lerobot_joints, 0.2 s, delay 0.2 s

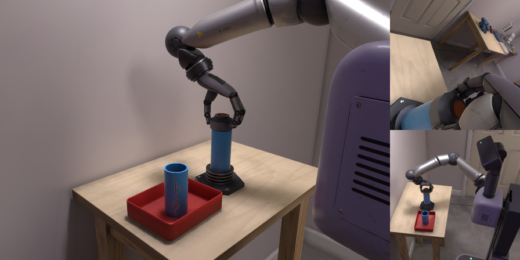R joints 122 16 42 72 132 106 -3, 488 -145 161, 0 0 -100, -79 -61 0, 47, tips 12 9 104, 18 68 105, 3 69 105, -11 63 103. Torso joints 784. Base. Camera -56 356 380, 75 -58 -31, -61 -79 1
{"j1.pos": 121.6, "j2.pos": 16.2, "j3.pos": 42.5, "j4.pos": 72.3, "j5.pos": 131.5, "j6.pos": 106.4, "j7.pos": -2.9, "grip.pos": 58, "thumb_x.pos": 12.1, "thumb_y.pos": 9.5, "thumb_z.pos": 104.3, "index_x.pos": 17.8, "index_y.pos": 68.1, "index_z.pos": 105.2, "middle_x.pos": 3.4, "middle_y.pos": 69.1, "middle_z.pos": 105.0, "ring_x.pos": -10.7, "ring_y.pos": 62.9, "ring_z.pos": 102.6, "t1.pos": 784.4, "forward.pos": 0.0, "left.pos": 0.0, "turn_left.pos": 0.0}

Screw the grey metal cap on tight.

{"j1.pos": 119.0, "j2.pos": 25.5, "j3.pos": 41.6, "j4.pos": 66.0, "j5.pos": 155.5, "j6.pos": 99.7, "j7.pos": 43.9, "grip.pos": 39, "thumb_x.pos": 13.7, "thumb_y.pos": 26.4, "thumb_z.pos": 102.6, "index_x.pos": 17.2, "index_y.pos": 58.1, "index_z.pos": 103.9, "middle_x.pos": 3.6, "middle_y.pos": 62.9, "middle_z.pos": 104.1, "ring_x.pos": -10.5, "ring_y.pos": 61.4, "ring_z.pos": 102.4, "t1.pos": 784.8, "forward.pos": 0.1, "left.pos": 0.1, "turn_left.pos": 0.0}
